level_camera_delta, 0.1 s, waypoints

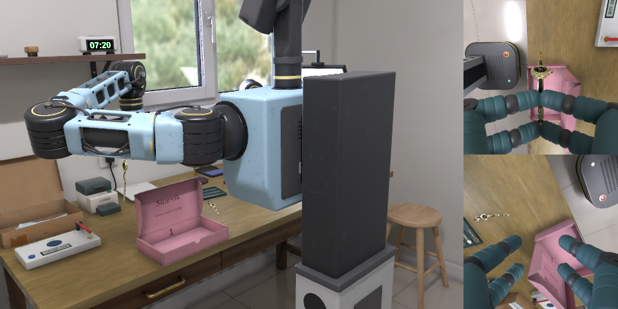R 10 342 1309, -22 98 4, 20 8 -98, 39, tips 19 -28 131, 19 27 131, -19 28 131, -19 -28 131. L -261 274 1068, 0 100 1, -66 -1 75, 0, tips 19 6 108, 19 -7 108, -19 -7 108, -19 7 109. Base. Camera 584, -1 25 97, 100 3 0

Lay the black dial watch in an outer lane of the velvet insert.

R502500501498499501501t500501500i500500500m500500500r500500500 L502500502499501499500t500498498i500504497m500505497r500496497 B507437482
